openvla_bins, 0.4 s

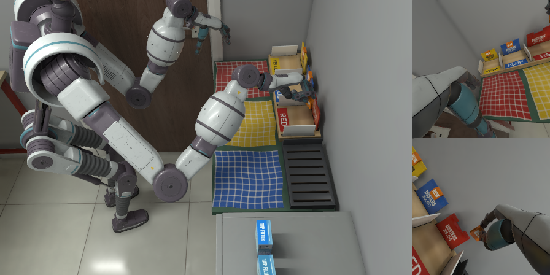R 354 -128 1272, 58 69 43, 81 -55 -20, 0, tips 25 73 143, 31 99 156, 7 51 80. L 27 -395 1494, 8 62 78, -91 36 -20, 119, tips 21 14 152, 30 -130 154, 6 -130 154. Base. Camera 1125, -8 -62 -78

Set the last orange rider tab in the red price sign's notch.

130 117 135 131 154 159 0 128 128 128 128 128 128 128 128 128 128 128 128 128 128 128 255 128 128 128 128 128 128 128 128 128 128 128 128
